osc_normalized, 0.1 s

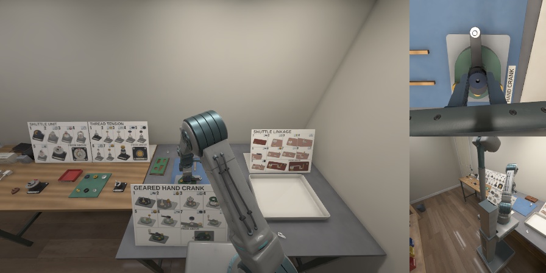R 495 257 90, 0 0 -100, -99 -12 0, 27. Base. Camera 10 152 788, 78 1 -62, 2 -100 0

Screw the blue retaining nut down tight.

[0.000, 0.000, 0.000, 0.007, 0.009, -0.347, 1.00, 0.000, 0.000, 0.000]
